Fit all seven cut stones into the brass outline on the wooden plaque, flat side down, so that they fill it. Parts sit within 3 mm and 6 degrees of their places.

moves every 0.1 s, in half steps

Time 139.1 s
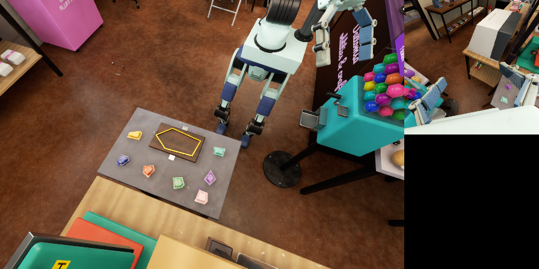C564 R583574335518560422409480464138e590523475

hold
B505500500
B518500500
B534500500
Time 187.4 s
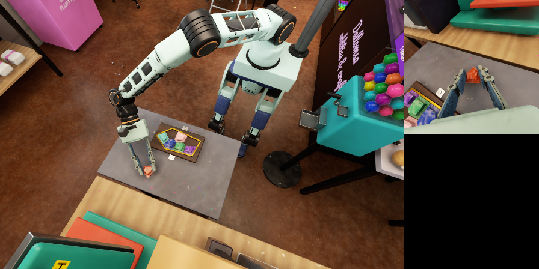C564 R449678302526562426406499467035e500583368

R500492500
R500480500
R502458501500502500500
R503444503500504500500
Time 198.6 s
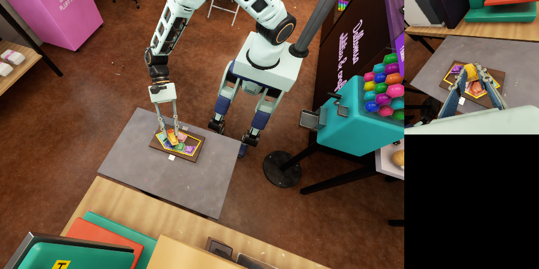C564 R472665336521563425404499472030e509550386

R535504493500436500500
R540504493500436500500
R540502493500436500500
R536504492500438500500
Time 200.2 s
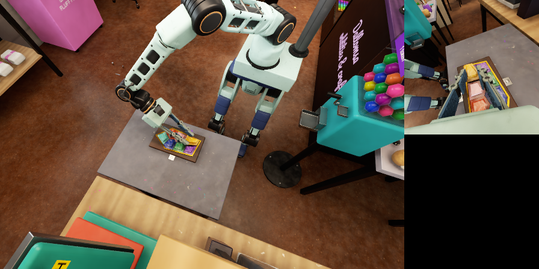C564 R487673333569563466456499410030e502570374

R500506500
R500502500
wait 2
R500502500
R500504500501500498500
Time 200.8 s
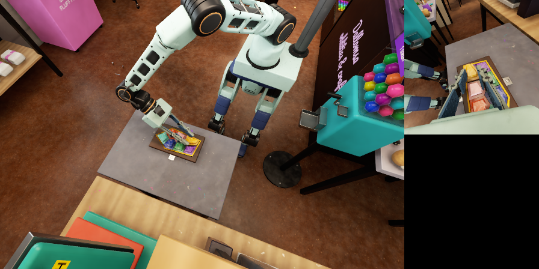C564 R487673333569563466456499410030e502570374

R500508500
R499508502
R499508502
R500506500
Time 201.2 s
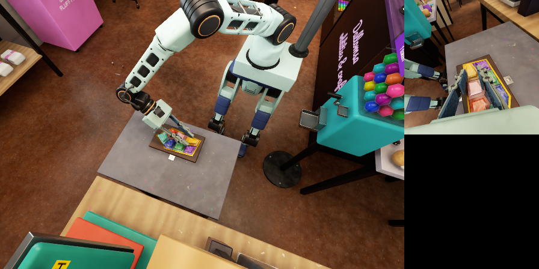C564 R486675333570563466456500410030e501572374

hold
hold
R500502500502500501510
R500502500502500501503
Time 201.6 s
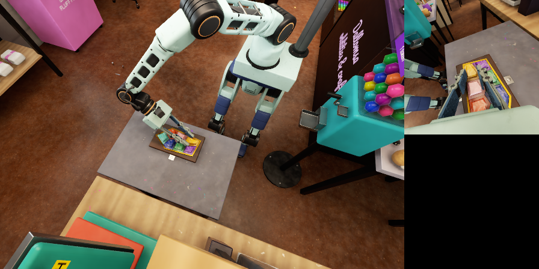C564 R487675333570563466456500410032e501572374

hold
hold
hold
hold
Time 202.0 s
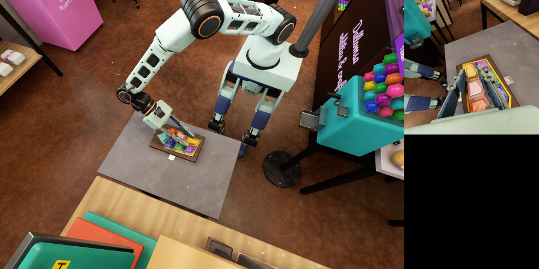C564 R487675333570563466456500410033e501572373

hold
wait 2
R500496500
R500486500
R500462500
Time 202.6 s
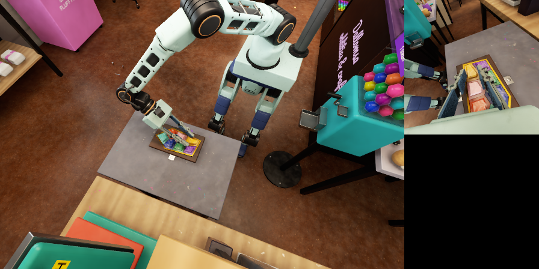C564 R487674333570563466456500410033e501571374

R498440501500500500540
R488422507500500500540
R476416512500500500540
R464426517498500499540
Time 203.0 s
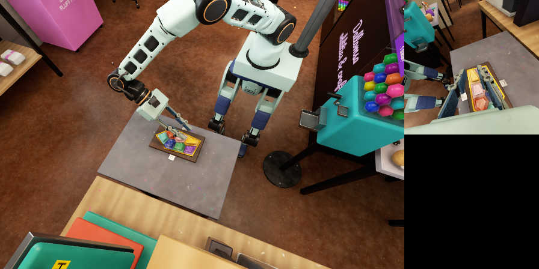C564 R484658334569564466456500410033e505563377

R463446519499500498540
R471470513501500498540
R483488508500500500531
hold
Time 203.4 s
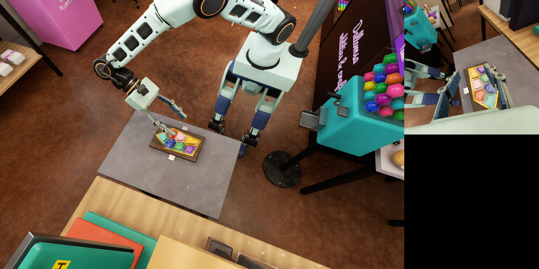C564 R478650337569564466456500410077e503562380

hold
R500500500
hold
hold
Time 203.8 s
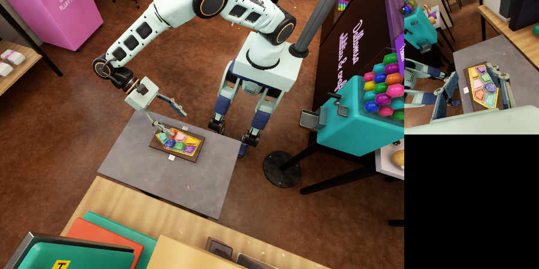C564 R478650338569563465456499410080e503562380

hold
hold
hold
hold
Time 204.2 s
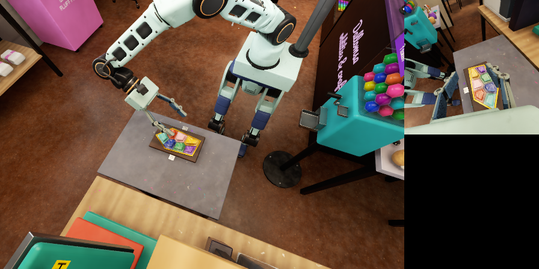C564 R478650338569563465456499410080e503562380

done
